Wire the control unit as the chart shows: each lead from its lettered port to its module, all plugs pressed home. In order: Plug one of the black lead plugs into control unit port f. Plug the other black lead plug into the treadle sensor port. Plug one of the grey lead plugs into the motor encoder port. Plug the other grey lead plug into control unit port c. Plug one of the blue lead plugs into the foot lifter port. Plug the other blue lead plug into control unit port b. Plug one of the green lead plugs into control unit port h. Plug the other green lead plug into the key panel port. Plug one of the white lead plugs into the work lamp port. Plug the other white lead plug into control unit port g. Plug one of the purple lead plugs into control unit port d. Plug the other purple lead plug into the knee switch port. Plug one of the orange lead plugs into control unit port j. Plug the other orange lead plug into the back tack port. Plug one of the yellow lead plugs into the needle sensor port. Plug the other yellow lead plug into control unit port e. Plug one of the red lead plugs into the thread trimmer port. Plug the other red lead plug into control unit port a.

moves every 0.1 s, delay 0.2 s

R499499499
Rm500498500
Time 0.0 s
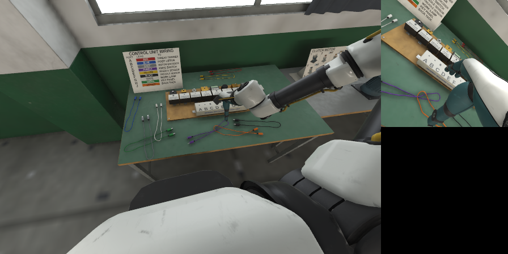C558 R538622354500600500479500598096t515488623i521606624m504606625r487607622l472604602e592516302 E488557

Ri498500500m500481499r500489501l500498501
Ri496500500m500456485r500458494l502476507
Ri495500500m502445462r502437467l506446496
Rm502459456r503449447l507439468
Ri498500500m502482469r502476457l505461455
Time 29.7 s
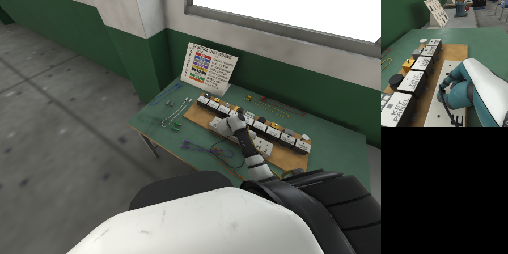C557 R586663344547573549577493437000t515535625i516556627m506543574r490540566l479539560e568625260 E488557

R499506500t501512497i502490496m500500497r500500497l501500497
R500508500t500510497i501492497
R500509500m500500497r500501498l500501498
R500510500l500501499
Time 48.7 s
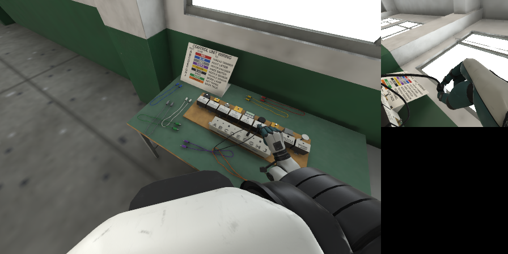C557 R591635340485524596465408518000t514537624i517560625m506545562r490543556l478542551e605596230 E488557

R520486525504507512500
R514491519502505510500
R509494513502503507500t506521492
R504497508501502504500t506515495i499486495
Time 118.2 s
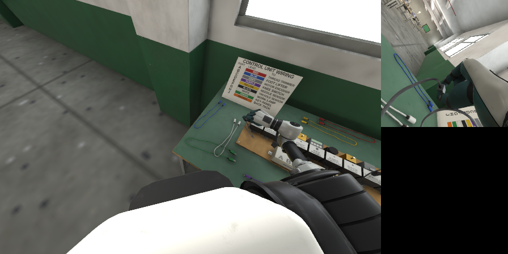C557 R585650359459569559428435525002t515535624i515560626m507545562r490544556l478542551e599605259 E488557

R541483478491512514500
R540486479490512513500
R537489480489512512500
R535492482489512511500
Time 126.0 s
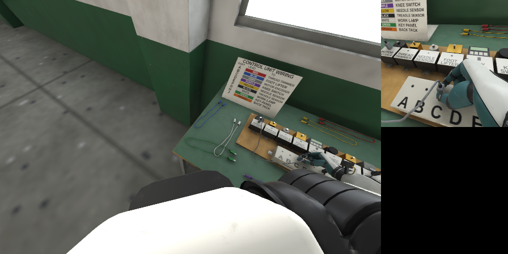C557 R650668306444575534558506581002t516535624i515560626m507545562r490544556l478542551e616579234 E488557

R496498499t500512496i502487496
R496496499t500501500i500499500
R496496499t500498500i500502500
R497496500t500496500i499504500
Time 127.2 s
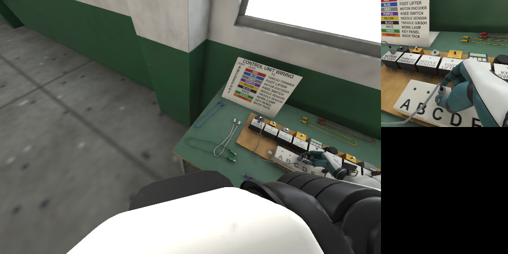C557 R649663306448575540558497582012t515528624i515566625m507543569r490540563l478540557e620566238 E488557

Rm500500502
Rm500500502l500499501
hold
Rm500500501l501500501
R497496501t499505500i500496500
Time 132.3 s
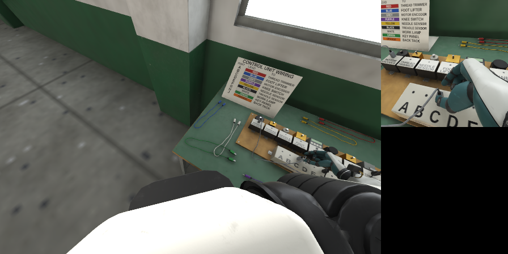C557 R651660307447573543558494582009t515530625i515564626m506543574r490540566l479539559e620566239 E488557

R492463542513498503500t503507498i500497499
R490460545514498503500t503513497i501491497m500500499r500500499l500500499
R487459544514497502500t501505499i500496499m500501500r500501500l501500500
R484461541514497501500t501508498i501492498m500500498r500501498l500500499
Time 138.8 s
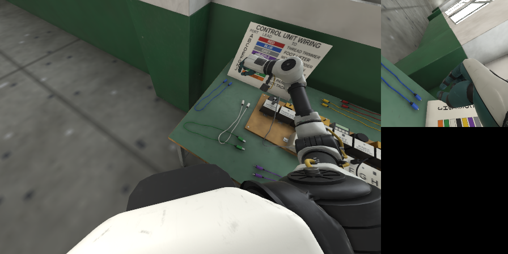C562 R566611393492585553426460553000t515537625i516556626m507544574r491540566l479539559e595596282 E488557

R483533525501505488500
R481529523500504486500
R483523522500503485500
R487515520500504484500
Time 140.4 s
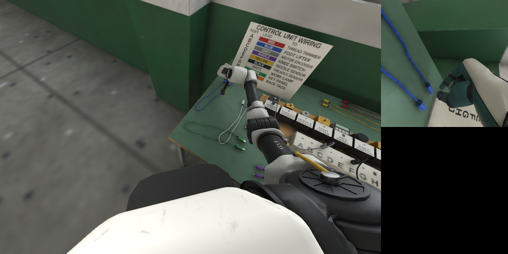C562 R559641419548572551428500569000t515537625i516556626m507544574r491540566l479539559e564601301 E488557

hold
hold
R499497498
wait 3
Rt500493500i499508500
hold
hold
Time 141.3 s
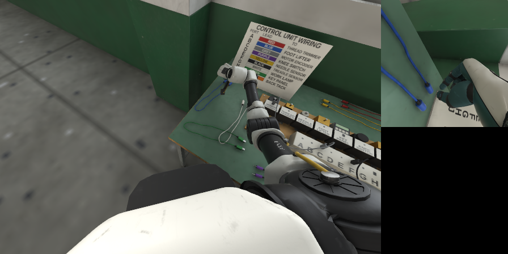C562 R558641419548572551427500569000t515537625i516556626m507544574r491540566l479539559e564601301 E488557

hold
hold
hold
R499500499
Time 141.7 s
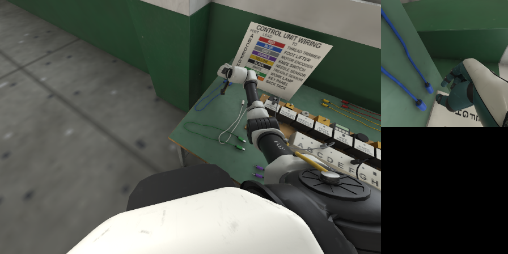C562 R558641419548572551427500569008t515531625i515564625m507544574r491540566l479539559e564601301 E488557

R499504500500502500500
R499509501
R499511502500502500500
R500512500500502500500
R500510499
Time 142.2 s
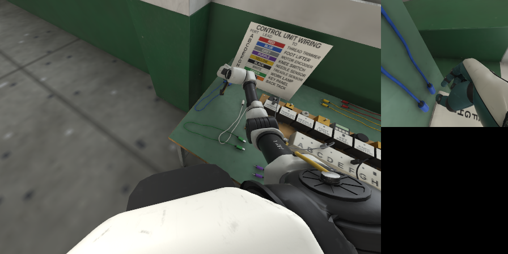C562 R559644419549572550429500570008t515531625i515564625m507544574r491540566l479539559e562600302 E488557

R499508498
R499505499
R499502499
hold
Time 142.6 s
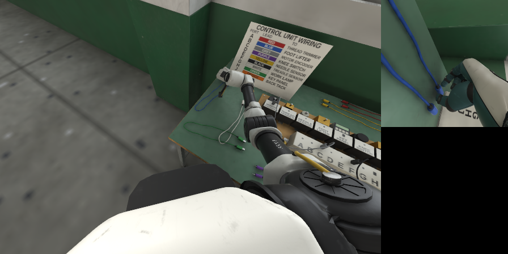C562 R559649419549572549430500571008t515530625i515564625m507544574r491540566l479539559e561600302 E488557

hold
Rt501507500i501495500
R499501498
Ri501495500
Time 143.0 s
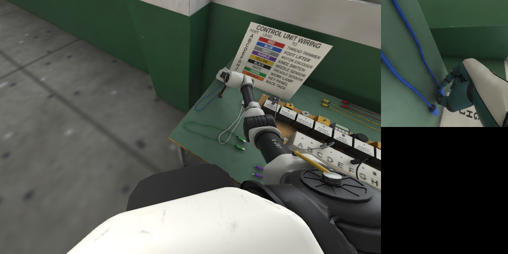C562 R559649420549572549430500571008t514530625i515563625m507544574r491540566l479539559e561600303 E488557

Rt500504500i500495500
Rt501507498i501492498
Rt502513495i502487495m500500497r500500497l500500498
Rt502518493i503482493
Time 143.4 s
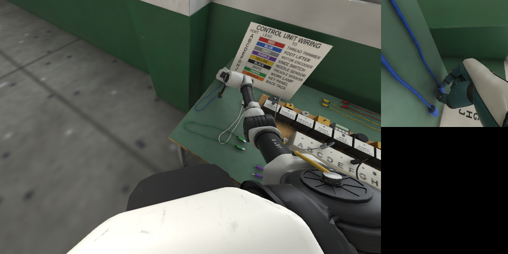C562 R558649420549572549430499571002t514535625i515561626m507544574r491540566l479539559e561600303 E488557

Rt502516494i503482493m500500497l501500497
Rt502516494m500500497r499500497l501501497
Rm500500497
Rm500500497r500500497l500500498
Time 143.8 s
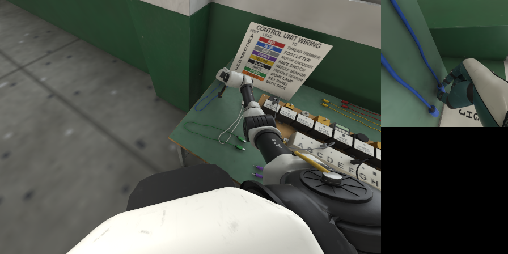C562 R558649420549572549430499571000t515537624i515561626m507544571r491540563l479539557e561600303 E488557

Rm500500497r500501497l500500498
hold
Rm500500497r500501497l500501498
R501500497
R501499497m500500497r500501498l500501498
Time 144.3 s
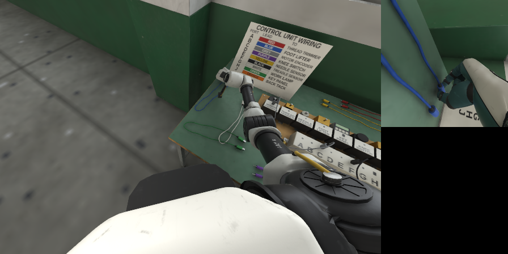C562 R558649420549572549430499571000t515538624i515561626m507544566r490541558l479540553e561600303 E488557

R501498498499500499500
R501493498499500500500
R502484498499501501500i503482493m500501499r499501499l500501499
R506474498499502505500t501511497i502486496
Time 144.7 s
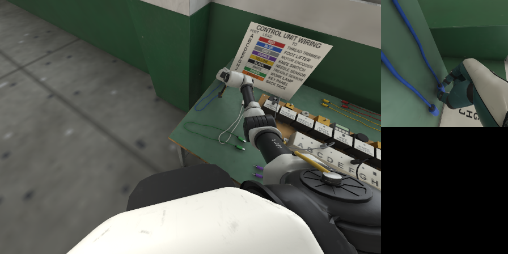C562 R559649419549572549430500571000t515537624i515560626m507544563r490542556l478541551e561600303 E488557

R512468496499505510500t500507498i501491497
R519469493498507514500l500500501
R522474492498507517500m500500501r500500501
R524478492497507518500t501509497i502490497
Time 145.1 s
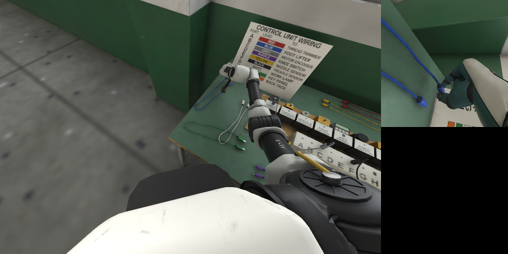C562 R563638418543578545435493575002t514536625i516560626m507545563r490543556l478542551e567599301 E488557

R525480492498508518500i502491498
R526478492498508518500
R530476491498508518500t501508498i501491497l501500500
R536471489498508518500
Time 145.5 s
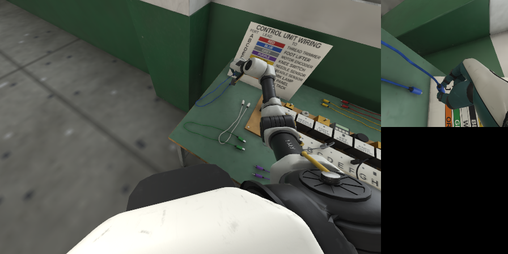C562 R572631415526589538446480582002t515536624i516560626m507545563r490543557l478542552e576595299 E488557

R540470486498508518500
R542472484498508518500
R541477483497507517500
R537481484497507515500
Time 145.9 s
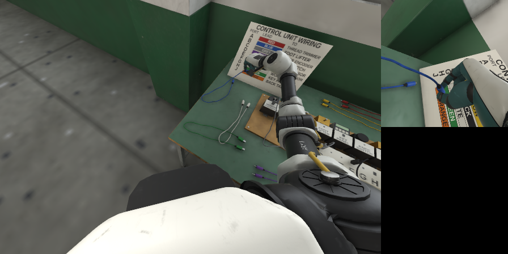C562 R587621410507594534462471588002t514535625i516559625m507545564r490543557l478542552e587590296 E488557

R531485486498506513500
R525487489499505511500
R518490491499504508500
R511492494499503505500
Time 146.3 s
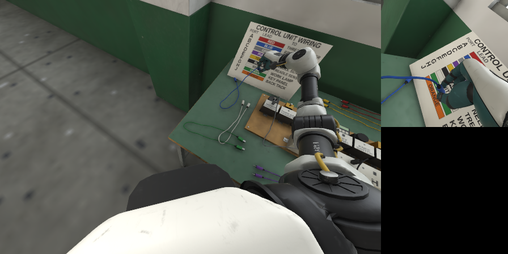C562 R600615405491595531476468591002t514535625i516559625m507545564r490543557l478542552e594585293 E488557

R504496496
hold
R499498498500500500500
hold
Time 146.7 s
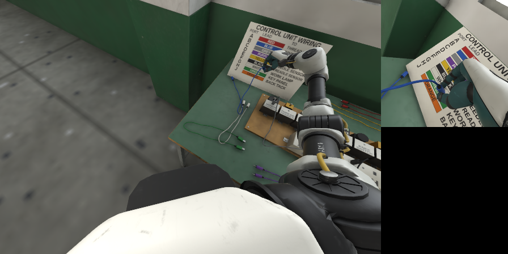C562 R603613404488594530479468592002t514535625i516559625m507545564r490543557l478542552e596584292 E488557

hold
hold
Rt502510497i501493498 B498498500
B494494500
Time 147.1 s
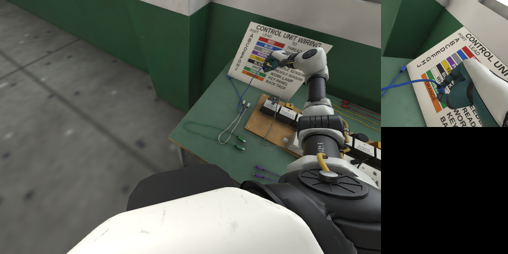C562 R603613404487594530480467592002t514535625i516559625m507545564r490543557l478542552e596584292 E488557

B489489500
B484485500
B480481500
B477477500
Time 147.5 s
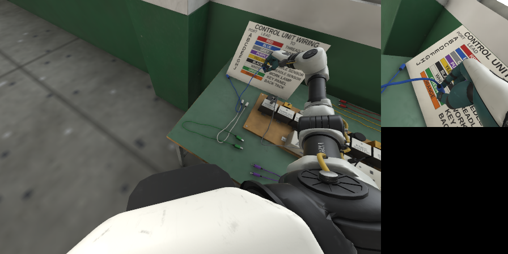C562 R604613403488594530479468592002t515536625i516560626m507545564r490543557l478542552e597584291 E488557

B473474500
B470471500
B467469500
B466467500
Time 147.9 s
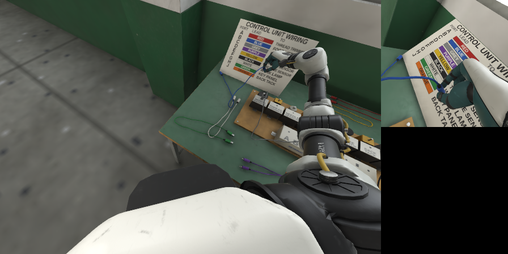C562 R604613403488594530480468592002t515536625i516560626m507545564r490543557l478542552e596584292 E488557

B465466500
B464465500
B464465500
B466467500
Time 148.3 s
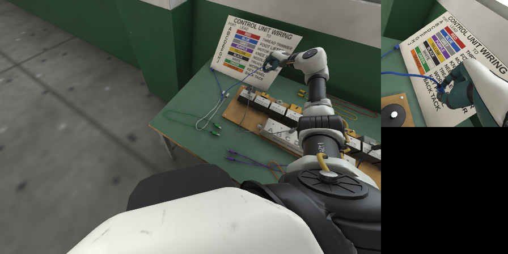C562 R603613403487594530480468592002t515536625i516560626m507545564r490543557l478542552e596584292 E488557

B467468500
B469470500
B472472500
B475476500
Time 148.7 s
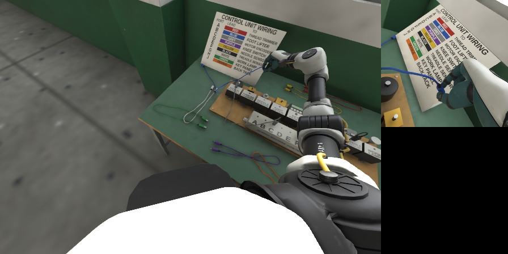C562 R603613404487594530480467592002t515536625i516560626m507545564r490543557l478542552e596584292 E488557

B478479500
B483483500
B487487500
B491492500
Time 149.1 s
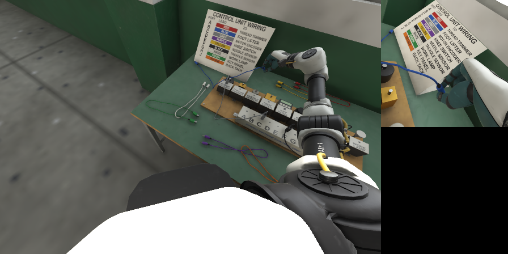C562 R603613404487594531480467592002t515536625i516560626m507545564r490543557l478542552e595584293 E488557

hold
hold
hold
Rt500509497i501491497
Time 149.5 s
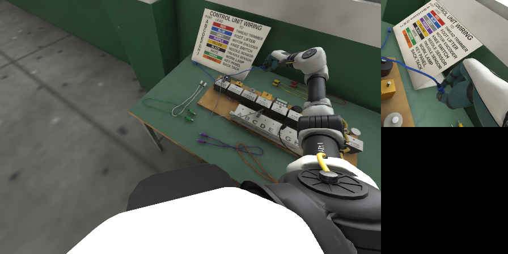C562 R603613404487594531480467592002t515536625i516560626m507545564r490543557l478542552e595584293 E488557

hold
hold
hold
hold
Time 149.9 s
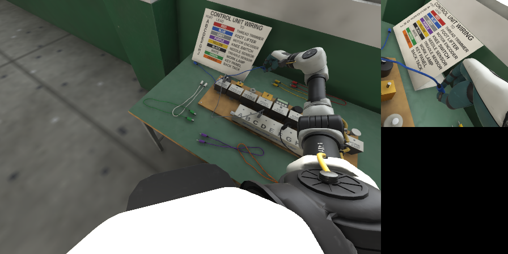C562 R603613404487594530480468592002t515535625i516560625m507545564r490543557l478542552e596584292 E488557

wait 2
R506500491499501503500
R513503482497502507500
R520506471495503511500
R521509464493503513500
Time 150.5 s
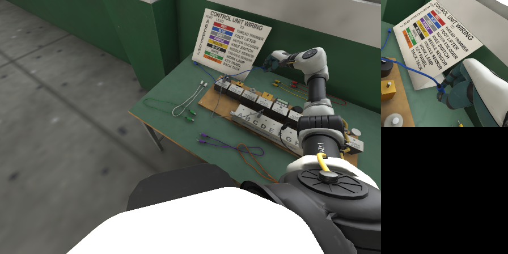C562 R605614402485594530481468593002t515535625i516560625m507545564r490543557l478542552e598583290 E488557

R519510460491503515500
R514509460489503516500
R508505463489502516500t500510497
R504501468490502516500t500509498i501492498
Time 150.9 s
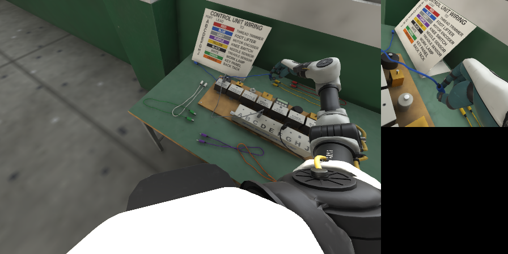C562 R612618388469593521491475596002t515536624i516560625m507545564r490543557l478542552e605582281 E488557

R503497472491503516500
R503496475491504517500
R504496478492504517500
R504499479492503516500
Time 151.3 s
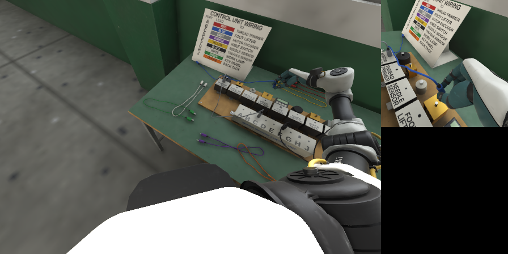C562 R614619374446584510500489599002t514536625i515560626m507545564r490543557l478542552e610580274 E488557

R504506482494503514500
R503513486495503512500
R500518491497501508500
R497516495
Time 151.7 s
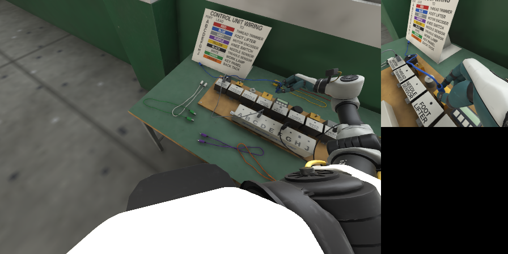C562 R615620368432573506506497600002t514536625i515560626m507545564r490543557l478542552e609582273 E488557

R496510497499500501500
hold
R499498498
hold
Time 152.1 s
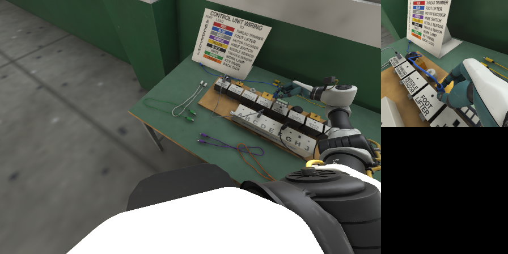C562 R615626366428569504507501600002t514536625i515560626m507545564r490543557l478542552e607584275 E488557

hold
hold
hold
hold
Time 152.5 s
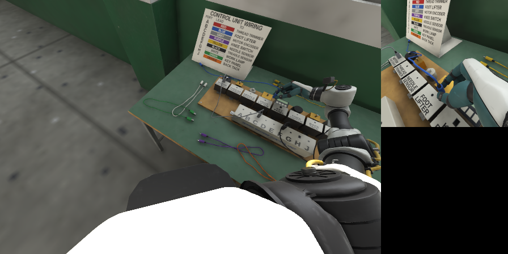C562 R615626366428569504507501600002t514536625i515560626m507545564r490543557l478542552e607584275 E488557

R493499498
R488500498500500501500
R484502498499500502500
R484502499
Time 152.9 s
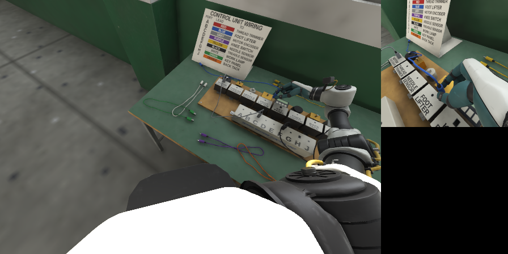C562 R613626366428569504506501600002t514536625i515560626m507545564r490543557l478542552e608585273 E488557

R486502499499500501500
R489502499
R492502498500500501500
R495502498
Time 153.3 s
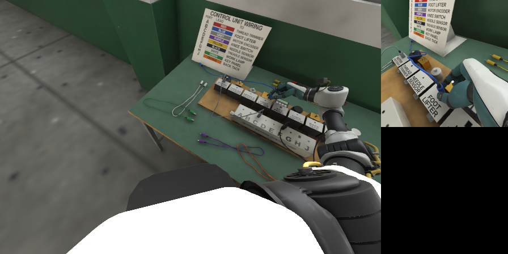C562 R608628367427568503506502600002t514536625i515560626m507545564r490543557l478542552e608586272 E488557

R498502498
R499502498
R499501499
R499500499
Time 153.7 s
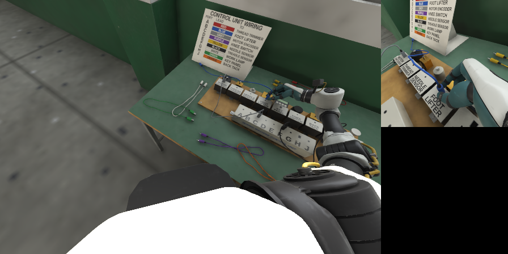C562 R607630366426567503506502600002t514536625i515560626m507545564r490543557l478542552e607587271 E488557

R499500499
hold
hold
hold
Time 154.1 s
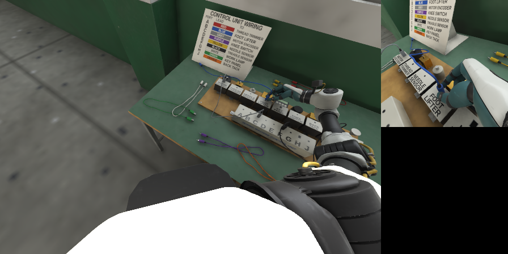C562 R607630367426567503506502600002t515536625i515560626m507545564r490543557l478542552e607588272 E488557

R499499498t501510497i502490497
R499500498t501512496i502488496
Rt501514495i502486495r500501499
R498501499t501515494i503484494m500500499l500500499
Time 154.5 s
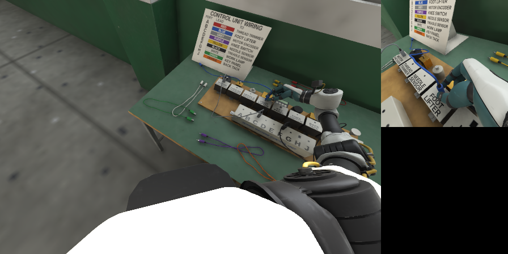C562 R607630366426567503506502600002t515536625i516560626m507545564r490543557l478542552e607588272 E488557

R498502498t501517494i503483494
R498503498t501519493i503481493
R499503498
R498504499
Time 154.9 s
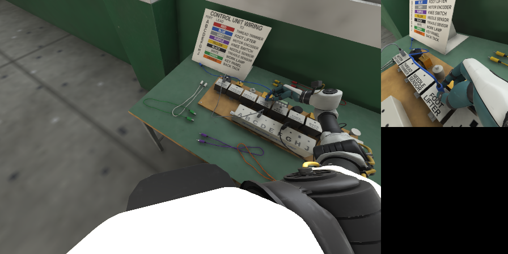C562 R607631367426567504506502600001t515537624i516559626m507545563r490543556l478542551e606588272 E488557

hold
R498503498
hold
hold
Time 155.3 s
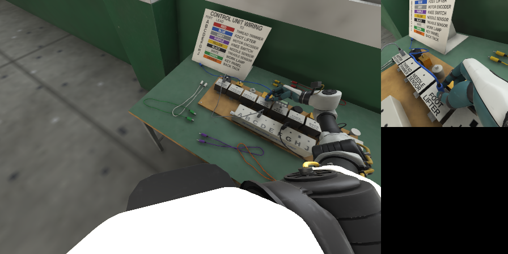C562 R607632367426567504507502600001t516537624i516559626m507545563r490543556l478542551e606588273 E488557

hold
R498501498t500509497i502490497
R498499499t499500500i500499500
R498498499t500498500i500502500
Rt500496500i499504500
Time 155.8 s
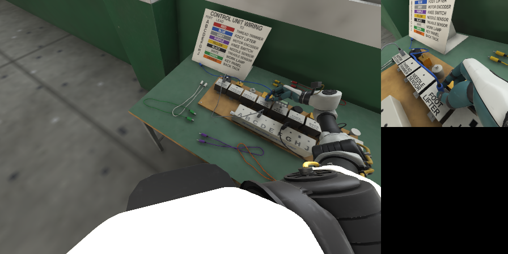C562 R607632367426567504507502600001t516536624i516560626m507545563r490543556l478542551e606588273 E488557

R498498498t500493499i499507499m500500502r500499502l500499501
R499496498t499493500m500497504r500498506l501497503
R499491498502500500500t500496500i500502500m499500505r500499504l500499504
R498486498504500500500t499499500m499498505r500497504l501499503
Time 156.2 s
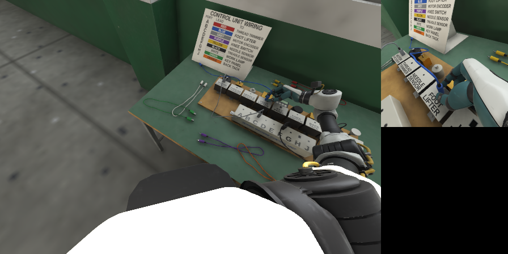C562 R607631366426567503506502600011t516529624i515566625m507544565r490542558l478540552e606588272 E488557

R497483498506500499500m499500507r500498504l501500505
R497483498505500499500r500499505
R497488498503500500500m500501504l500500504
hold
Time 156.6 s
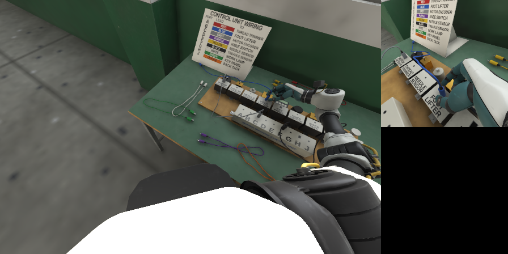C562 R607627366427567507506496600011t515528624i515566626m506543571r490540563l479539557e609586268 E488557

hold
Rm500500501
hold
R500499499t500504500i500494500
